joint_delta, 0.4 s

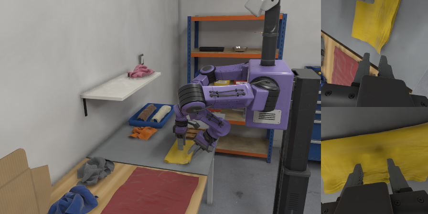R joints 84 19 69 92 -75 -80 99, 451 -24 38, 0 0 -100, 0 -100 0, 50. L joints 100 33 38 140 -138 -86 68, 365 117 75, 62 -9 -78, -79 -6 -61, 21. Torso joints 805. Base. Camera 148 1323 732, 28 -90 -32, -96 -29 -3

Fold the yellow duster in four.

R465487495468466522488500 L499500499498498502499500 B500500500
